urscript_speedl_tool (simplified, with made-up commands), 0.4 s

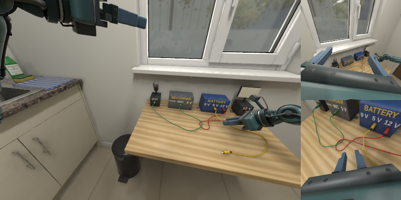R 387 360 403, -42 68 60, 82 0 57, 26. L -62 -42 326, 70 11 71, 69 18 -70, 110. Base. Camera 426, 0 50 87, 100 0 0

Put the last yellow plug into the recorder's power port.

right: speedl(in_tool([-0.079, -0.108, -0.076, 0.77, 0.03, -0.70]), a=5)
right: rq_move(194)
left: speedl(in_tool([0.000, 0.000, 0.000, 0.00, 0.00, 0.00]), a=5)
left: rq_move(0)
set_base([0.000, 0.000, 0.000])
